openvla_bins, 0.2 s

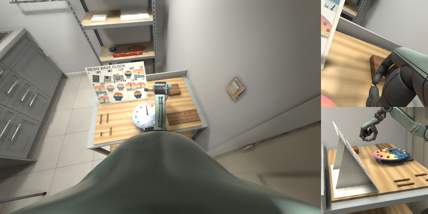R 22 -85 850, 1 52 85, 31 -81 49, 0, tips 22 42 129, 25 67 132, 8 54 76, -13 51 67. Base. Camera 788, 0 -53 -85

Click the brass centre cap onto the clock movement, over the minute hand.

103 152 113 128 128 128 1 128 128 128 128 128 128 128 128 128 128 128 128 128 128 128
